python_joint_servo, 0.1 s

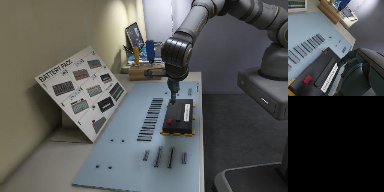R joints 11 56 58 83 114 -103 -19, 483 97 147, 6 -3 -100, -26 -97 2, 40, tips 13 3 97, 13 75 98, 5 37 63. Torso joints 535. Base. Camera 581 723 481, 0 -89 -45, -99 6 -12
arm.servo_j([0.191, 0.982, 1.004, 1.441, 1.997, -1.790, -0.336])
arm.gripper.move(0.040)
arm.move_thumb(0.013, 0.003, 0.097)
arm.move_index(0.013, 0.075, 0.098)
arm.move_middle(0.005, 0.037, 0.063)
torso.move(0.535)
base.move(0.000, 0.000, 0.000)

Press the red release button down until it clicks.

finish()
